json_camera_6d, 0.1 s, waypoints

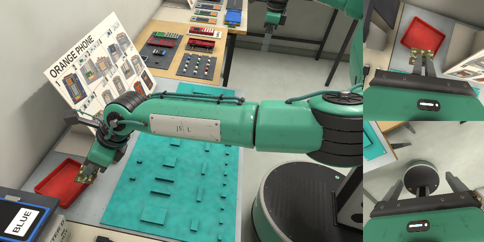R 328 -303 1087, -5 76 64, 34 -59 73, 110. L -220 110 677, -54 61 58, 9 -64 76, 9. Base. Camera 1406, 6 -76 -64
{"right": {"position": [0.328, -0.303, 1.087], "rotation": [-0.939, -0.256, 0.227, 0.339, -0.592, 0.731], "gripper": 0.110}, "left": {"position": [-0.220, 0.110, 0.677], "rotation": [-0.833, -0.470, -0.291, 0.095, -0.640, 0.763], "gripper": 0.009}, "base": [0.000, 0.000, 0.000]}

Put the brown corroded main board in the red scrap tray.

{"right": {"position": [0.328, -0.303, 1.087], "rotation": [-0.939, -0.257, 0.227, 0.338, -0.592, 0.732], "gripper": 0.110}, "left": {"position": [-0.264, 0.113, 0.682], "rotation": [-0.828, -0.477, -0.293, 0.097, -0.638, 0.764], "gripper": 0.000}, "base": [0.000, 0.000, 0.000]}
